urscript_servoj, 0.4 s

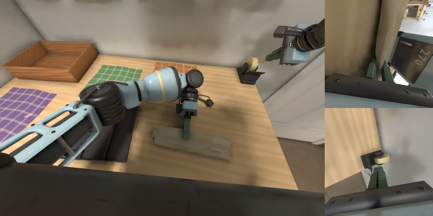R joints 125 57 -86 87 70 -66 -54, 686 -398 165, 61 -3 -79, 79 -4 61, 2. L joints 104 -7 -88 55 126 -112 -23, 375 -63 26, -86 5 -51, -51 3 86, 15. Torso joints 344. Base. Head 5 55. Camera 207 6 433, 57 5 -82, 9 -100 0
servoj([2.1801, 1.0032, -1.4969, 1.5175, 1.2268, -1.1440, -0.9482]) # right
rq_move(251) # right
servoj([1.8069, -0.1172, -1.5276, 0.9600, 2.1961, -1.9597, -0.3991]) # left
rq_move(220) # left
set_torso([0.344])
set_base([0.000, 0.000, 0.0000])
set_head([0.0873, 0.9605])

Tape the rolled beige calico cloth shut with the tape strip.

servoj([2.2011, 1.0497, -1.4768, 1.6990, 1.2090, -1.2255, -0.8433]) # right
rq_move(255) # right
servoj([1.8103, -0.1025, -1.5241, 0.9729, 2.1901, -1.9482, -0.3907]) # left
rq_move(229) # left
